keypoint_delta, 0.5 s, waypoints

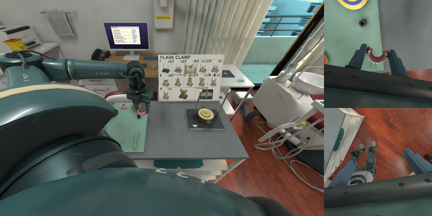R 456 69 -29, 0 100 0, 74 0 -67, 110. L -98 418 409, 1 100 1, 94 0 -33, 50. Base. Head 42 45. Camera 545, 0 71 71, 100 0 0

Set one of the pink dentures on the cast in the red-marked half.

R500501500 L670393523498500510501500486 B500500500
